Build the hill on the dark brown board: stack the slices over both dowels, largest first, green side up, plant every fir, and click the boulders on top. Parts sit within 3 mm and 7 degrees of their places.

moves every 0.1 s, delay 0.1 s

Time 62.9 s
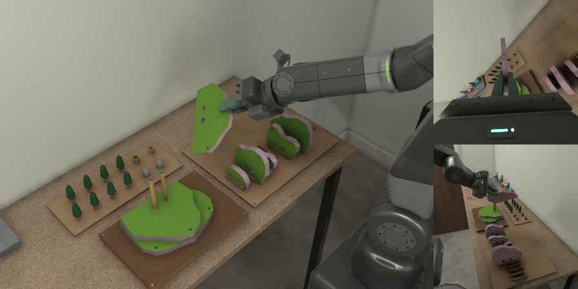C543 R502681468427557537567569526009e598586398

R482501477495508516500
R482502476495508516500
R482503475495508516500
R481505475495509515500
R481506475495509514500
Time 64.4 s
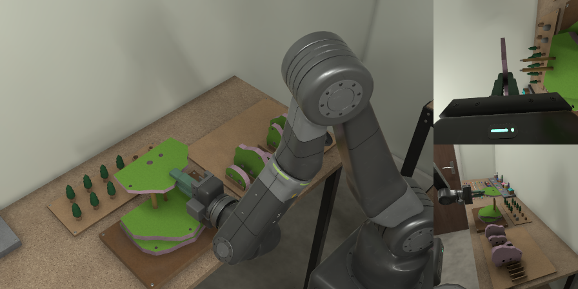C543 R475697432430501571502600500009e535603388

R501511501
R501503501
hold
hold
hold
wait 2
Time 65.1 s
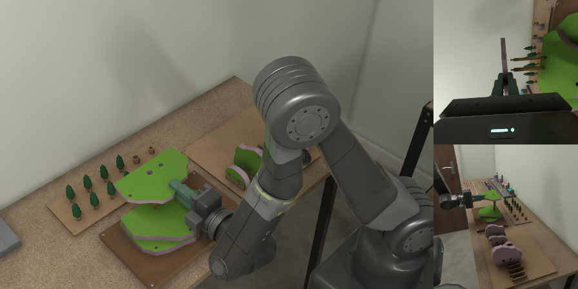C543 R475702432430500572500600500009e527609385

R501499502
hold
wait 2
R500501500499501500500
R500503500499502501500
R500506500
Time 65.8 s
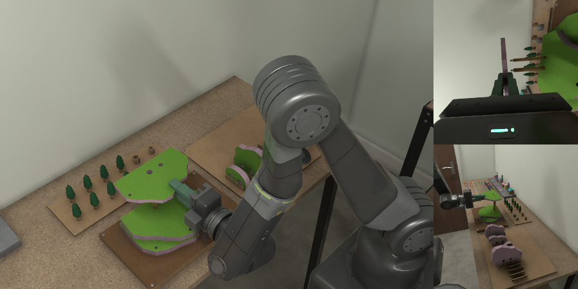C543 R475703432431500572500600500009e527609385

R500508501500501500500
R501509501
R502510501
R502513499
R502519499499500499500
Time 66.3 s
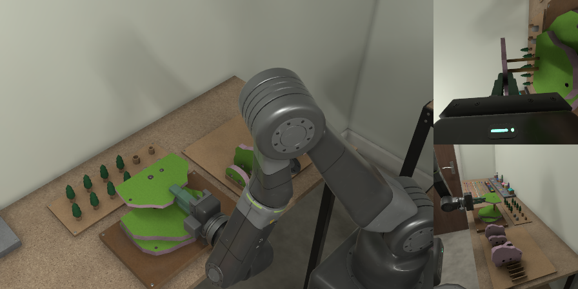C543 R475708432432500573500600500009e522613384

R503526499498500498500
R503530499497500498500
R502528499497500498500
R501521500498500498500
R501511500
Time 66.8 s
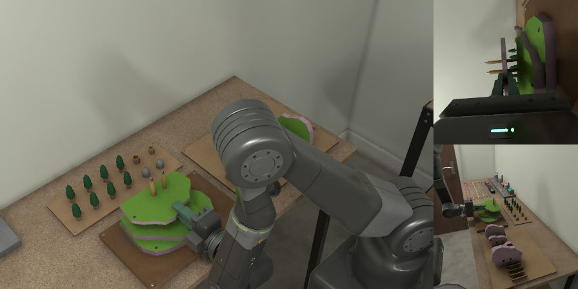C543 R475722432432505573503600496009e512624380

hold
hold
hold
R501499500500500500511
hold
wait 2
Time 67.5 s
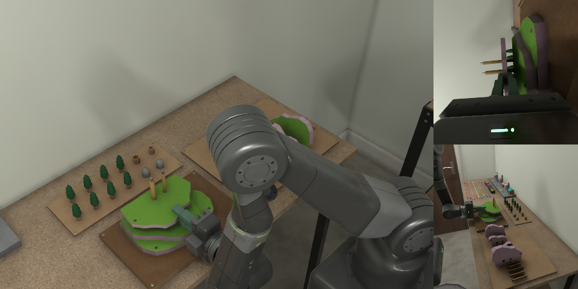C543 R475723432432506573504600495009e510626380

hold
hold
R502500499
R504501498
R507501494
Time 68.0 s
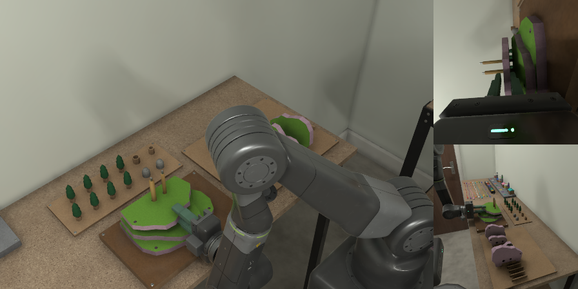C543 R476724431432506573504600495020e510626380

R511502491
R512502489
R512501489
R510500491
hold
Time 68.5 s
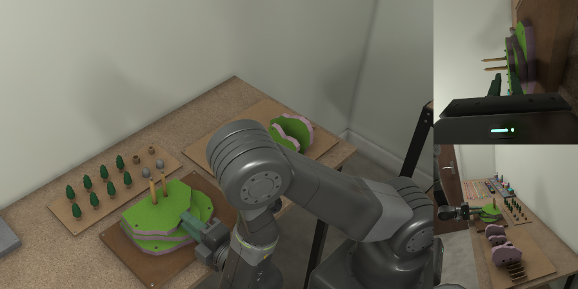C543 R481725426432506573504600496020e511628374

R502500500
hold
hold
R501484500
R501468500
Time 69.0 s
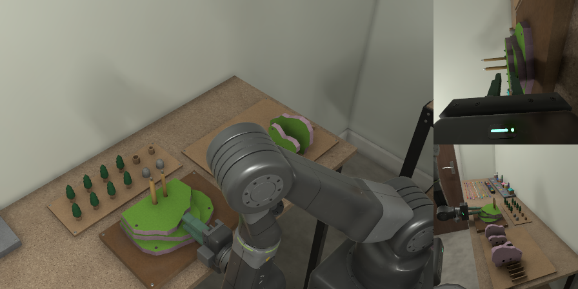C543 R481724425432506573504600496020e511628372

R501455501
R501450502500500500508
R503448505499498498500
R505450509499496495500
R510461518499493491500
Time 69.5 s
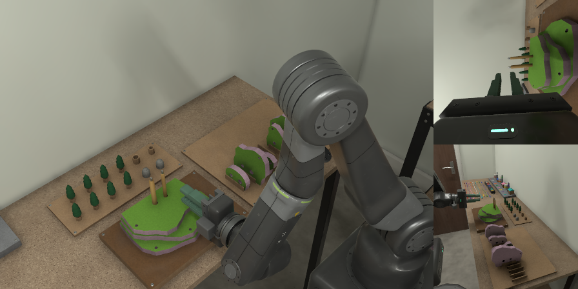C543 R482700427431508572506600495020e535604382

R514474526499490488500
R517485531499488486500
R519491532500488486500
R520495533502490486500
R520496533503491486500
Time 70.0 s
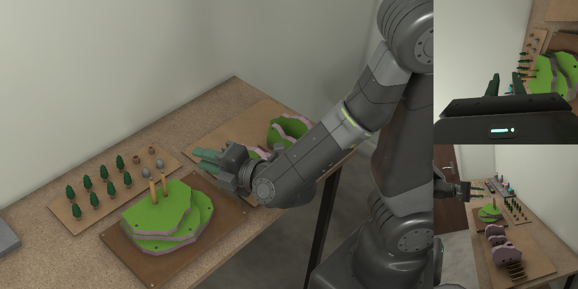C543 R490689441423526558530595498028e571588400

R520498533504491485500
R521499532504491484500
R520501531504492484500
R519502531505493484500
R518504529505493484500
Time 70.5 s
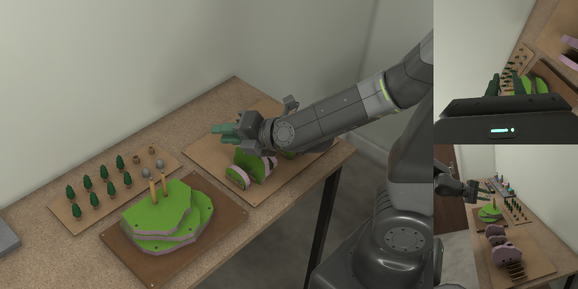C543 R501688458424544548555583511028e591586402

R517505528504492484500
R516505527503492484500
R516507526502492483500
R517508525502492483500
R517508525501492484500
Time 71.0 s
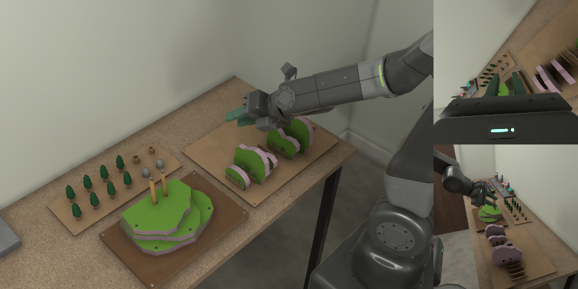C543 R510691472434564540575561526028e593586401

R516508524501492484500
R515508522500491484500
R515509520499491484500
R515509520498491484500
R515509520498490484500
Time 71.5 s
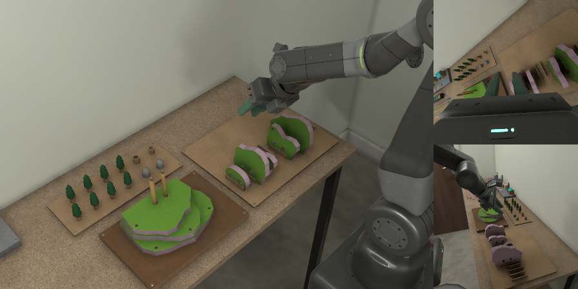C543 R519695484449581529584538539028e587586407

R514508519498490484500
R514509518497490484500
R514509517496491485500
R515509517495491485500
R515509517495490485500
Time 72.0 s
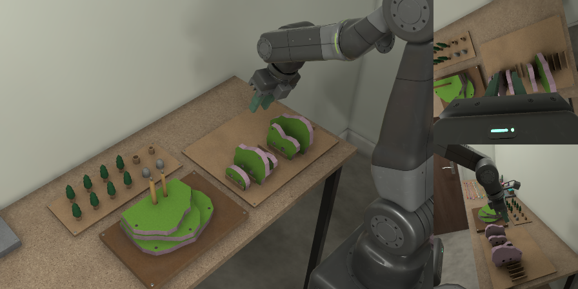C543 R526700494471594516583517553028e578588418

R514510517495490485500
R514509516495491486500
R512508513495492488500
R510506510495494490500
R507505507497496492500
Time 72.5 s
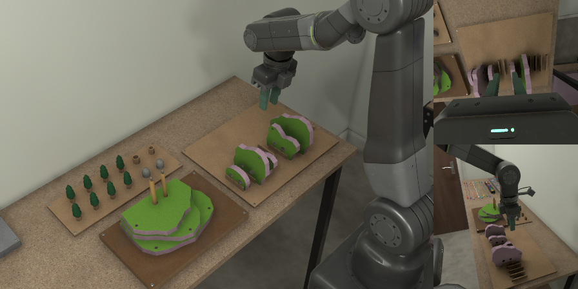C543 R533705503493600503575503566028e569592431

R505503505498497495500
R503501502499498497500
hold
hold
hold
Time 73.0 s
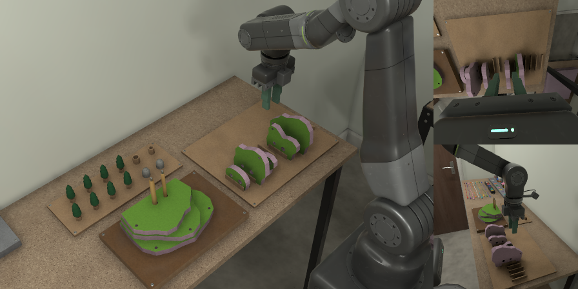C543 R535706505500600500573500569028e566594436

hold
hold
R501499498
hold
R500500498
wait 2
R514502499
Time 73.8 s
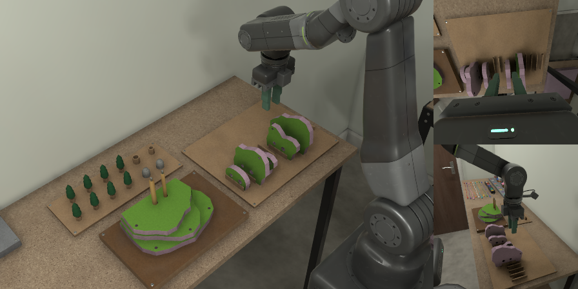C543 R535706504500600500573500569028e566594435

R528505498
R536508498500500501500
R536511498
R526518498
R513524498
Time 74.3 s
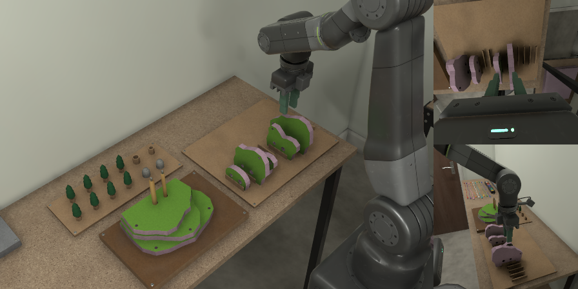C543 R548710504499600500573501569028e571593435

R504523499
R501518499
R501510499
hold
hold
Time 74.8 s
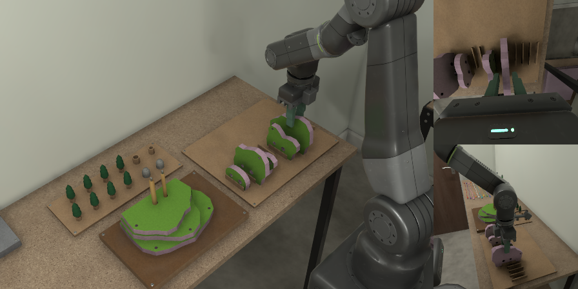C543 R552720503500600500573501569028e569596441

R500499499500500500496
hold
hold
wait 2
R500499499500500500496
hold
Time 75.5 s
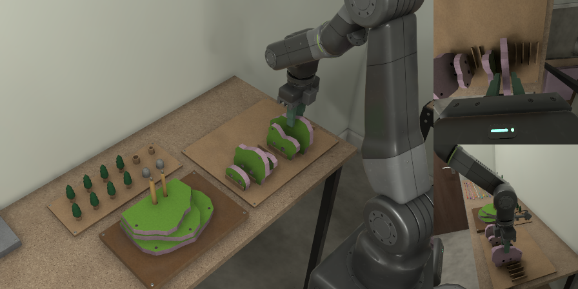C543 R552720503500600500573501569024e569596441

R500500499500500500496
hold
R501499499501500500496
R501499499
R500499499500500500497
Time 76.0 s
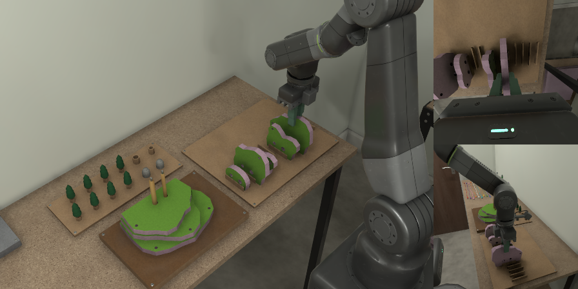C543 R552720503500600500573500569014e569596441

R500500500500500500497
R500500500500500500497
hold
R500499499500500500497
hold
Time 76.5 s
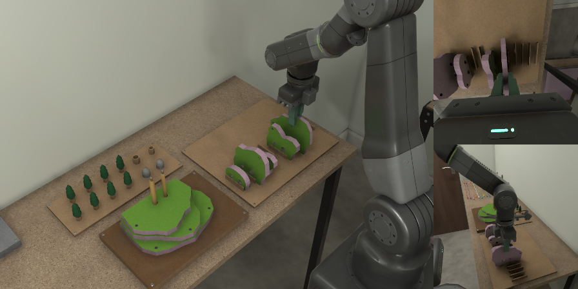C543 R552720504500600500573500569010e569596441

hold
hold
R501484499
R501468499
R500455499
R500449499
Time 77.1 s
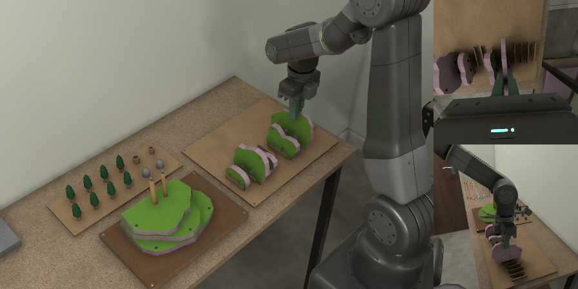C543 R552714503500600500573500569009e571594437

R499447498501501501500
R496449497502502503500
R489463493504504507500
R482478490507506512500
R479489488509507514500
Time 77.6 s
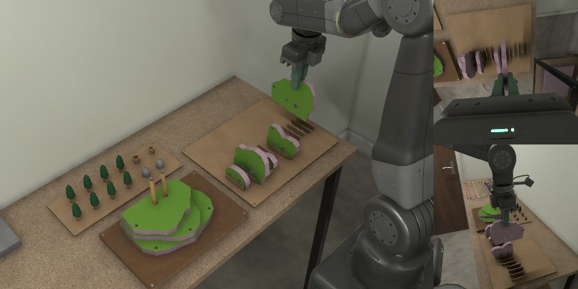C543 R550689502495600504575502566009e580589422

R479493487509508515500
R479495487507509515500
R478495487506509515500
R478495486506508516500
R478495485506508516500
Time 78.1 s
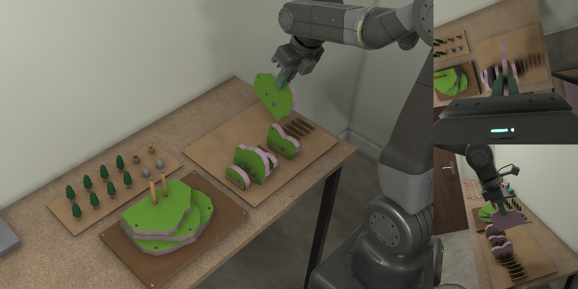C543 R538684496471593521582514555009e587586408

R478496485504509516500
R478496485503509516500
R478496484503508517500
R478496483502508517500
R478497483501508517500
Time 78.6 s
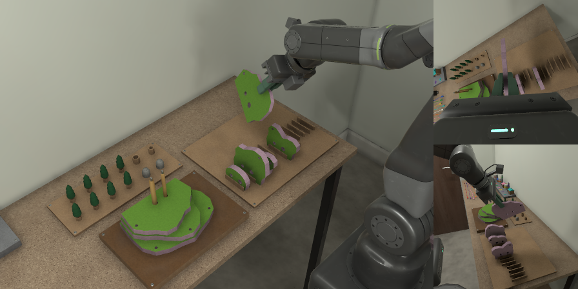C543 R526682488449579535583534544009e594586399

R478497482500508517500
R478498481499508517500
R477499480498508517500
R477499479497507517500
R477499477496507516500
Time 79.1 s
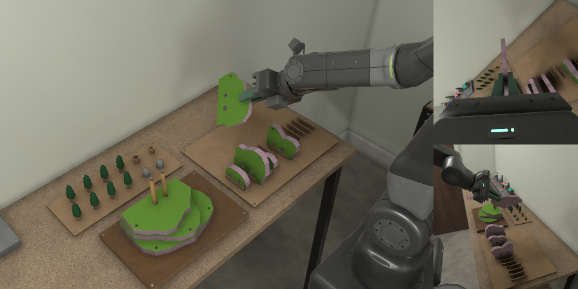C543 R514681479433560544574560531009e598586397

R476500476496507516500
R475501474495507517500
R474502473495507517500
R474502472495507517500
R475504471494507516500
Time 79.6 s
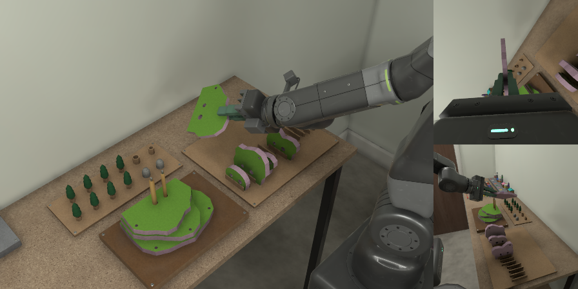C543 R501682466424542550556582516009e594586401

R474506470494507516500
R475508469495507515500
R475509469496508515500
R476509469498508515500
R477510469499509515500
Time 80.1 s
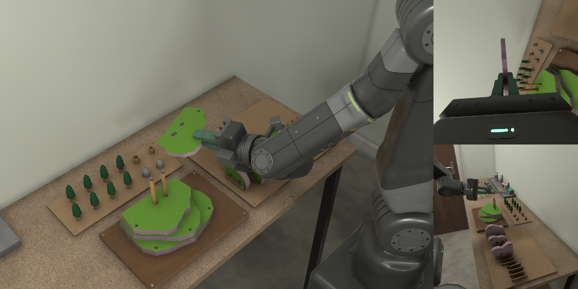C543 R487686450423524559531595501009e574588403

R478511469500509515500
R480513471501509515500
R485520476502508513500
R490526482502506510500
R495526491501503506500
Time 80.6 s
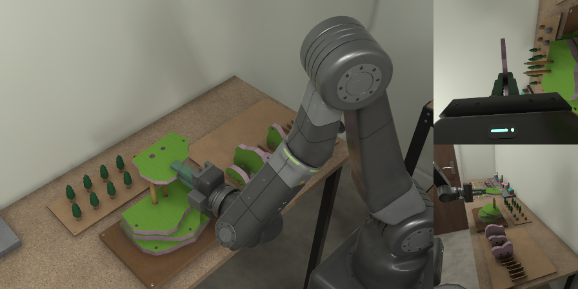C543 R476693434430504571505600499009e541599390

R499521498
R502511502
R502503501
hold
hold
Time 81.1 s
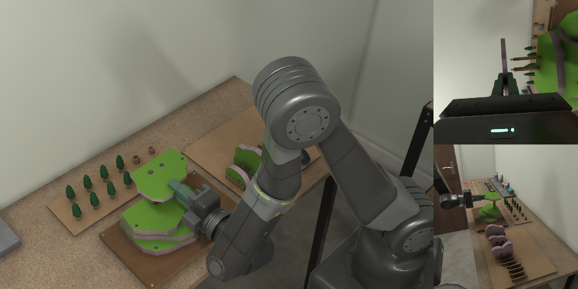C543 R475702432431500573500600500009e527609385

hold
hold
R501500502
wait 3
R500502501
R500506501
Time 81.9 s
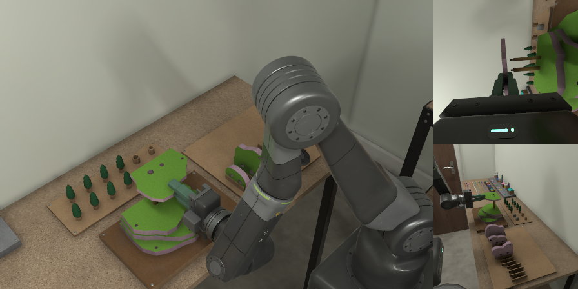C543 R475702432431500573500600500009e527609385

R500508501
R501509501
R502510501
R502513500500500499500
R502520499499500498500
